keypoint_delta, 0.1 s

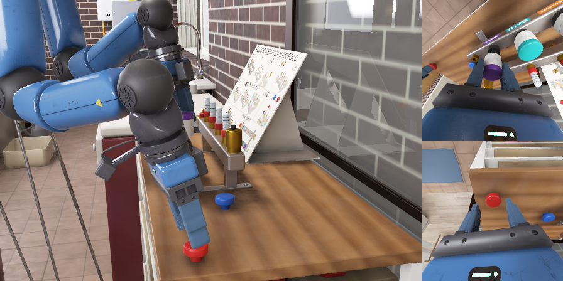R -36 308 673, 24 97 9, -35 0 94, 57. L -64 212 1009, 22 97 -13, 49 0 87, 38. Base. Camera 1261, -1 25 97, 100 2 0

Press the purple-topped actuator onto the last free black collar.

R500501500499499500499499500 L501500500494501491504501508 B500500500
